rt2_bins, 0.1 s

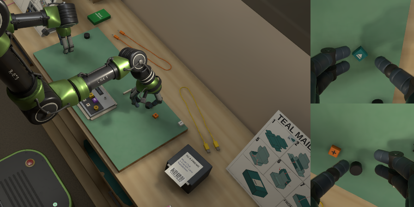R 550 -232 88, -3 4 -100, -69 72 6, 33, tips 0 -26 146, 12 24 147, -12 25 147. L 456 211 55, 0 0 -100, 11 99 0, 33, tips 0 26 146, 12 -24 147, -12 -24 147. Base. Camera -7 -851 1215, 42 42 -80, 80 -60 10

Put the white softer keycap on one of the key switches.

0 142 110 123 127 127 128 187 128 128 128 128 128 128 128 128 128 128 128 128 128 128 128 187 128 128 128 128 128 128 128 128 128 128 128 128
